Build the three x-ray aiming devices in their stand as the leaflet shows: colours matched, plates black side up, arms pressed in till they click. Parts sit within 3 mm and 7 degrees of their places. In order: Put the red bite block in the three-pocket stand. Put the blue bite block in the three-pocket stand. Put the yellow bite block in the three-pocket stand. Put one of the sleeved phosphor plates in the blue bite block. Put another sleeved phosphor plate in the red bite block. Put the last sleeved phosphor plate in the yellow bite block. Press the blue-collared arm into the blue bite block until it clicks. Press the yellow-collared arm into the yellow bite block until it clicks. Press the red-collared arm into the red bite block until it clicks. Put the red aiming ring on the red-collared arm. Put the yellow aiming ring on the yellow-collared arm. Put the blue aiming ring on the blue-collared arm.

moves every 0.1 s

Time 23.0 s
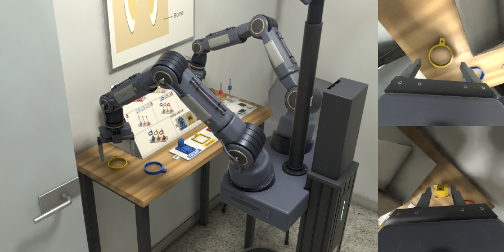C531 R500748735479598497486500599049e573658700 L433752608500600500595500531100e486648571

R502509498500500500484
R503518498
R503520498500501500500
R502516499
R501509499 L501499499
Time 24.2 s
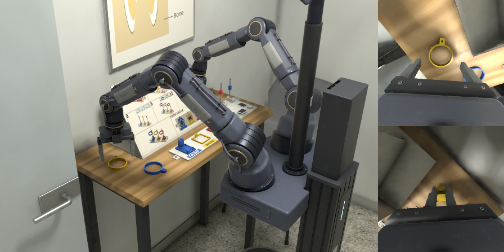C531 R500757734480598497487500599019e571661701 L433752608500600500595500531100e486648570

hold
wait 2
R501485499
R501468499
R502451497
R505442494500501500500
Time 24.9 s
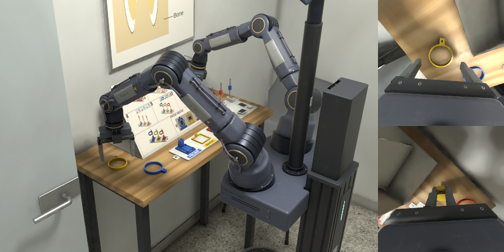C531 R501745734479598497487500599019e574655698 L433752608500600500595500531100e486648570

R511439484500505500500
R518448473500508499500
R527465461500511499500
R534486453499514499500
R537502447499516499500
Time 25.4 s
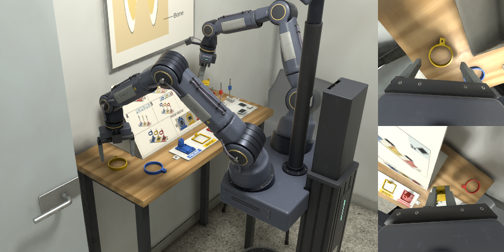C531 R512722718480598501505500600019e590638684 L433752608500600500595500531100e486648570

R535513447499516499500
R527518444500516499500
R518519442500517499500
R502519440500518500500
R487519441499518501500
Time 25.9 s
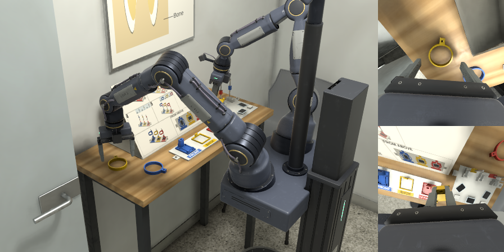C531 R523732687482598507536500593019e599630672 L433752608500600500595500531100e485649571

R476518443499517500500
R471518446500516501500
R471524449500514501500
R475530457500512501500
R485531474500508501500
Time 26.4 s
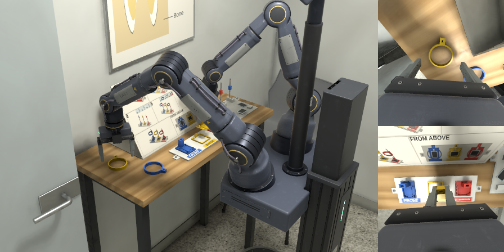C531 R509745659484598513560500580019e575633659 L433752608500600500595500531100e486648571

R495527489
R501516498499501501500
hold
hold
R501499500
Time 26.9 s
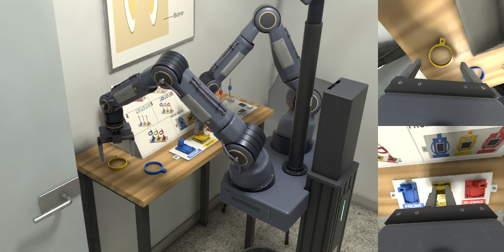C531 R508752656484598512563501578019e568635656 L433752608500600500595500531100e486648571

hold
hold
hold
R502499501
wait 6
R500500500
R499501501
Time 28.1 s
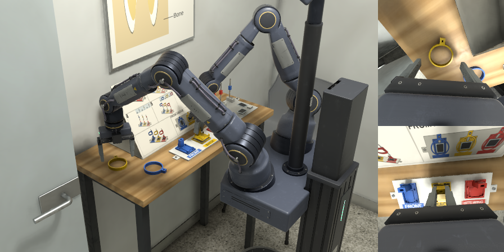C531 R508752657484598512563501578019e568635656 L433752608500600500595500531100e486648571

R499503502
R500504501
R501505500
R502505500
R502505500
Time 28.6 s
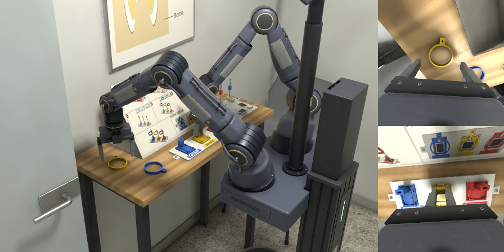C531 R507755657484598512563501578019e566636656 L433752608500600500595500531100e486648571

hold
R501499500
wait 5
R501500500500500500514
hold
hold
hold
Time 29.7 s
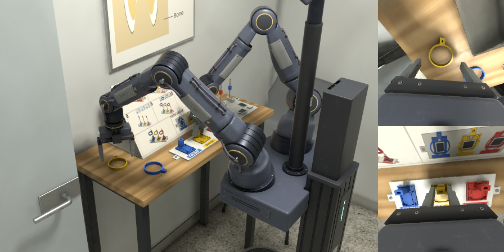C531 R507755657484598512563500578033e566637656 L433752608500600500595500531100e486648571

R501499500
R502490500
R502478501
R509469511499500499500
R518467524499501498503
